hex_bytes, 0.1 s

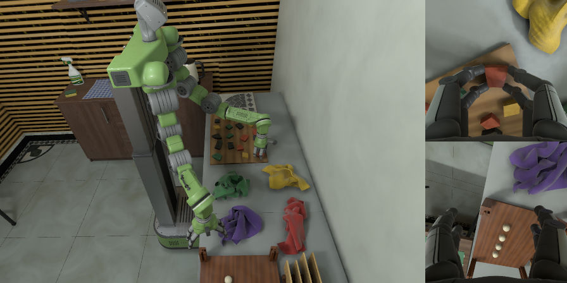R -81 950 477, 0 100 0, 96 0 28, 126, tips 18 -74 147, 18 74 147, -18 74 147, -18 -74 147. L 219 1098 1065, 0 100 1, -45 1 -89, 36, tips 18 26 146, 18 -26 146, -18 -20 146, -18 19 147. Base. Camera 1129, -4 68 74, 100 6 0

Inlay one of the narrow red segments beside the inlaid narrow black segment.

8008008008008008000008008008008008008008008008008008008007FE8007C5800800800D60800800800800800800800800800800800800800800800
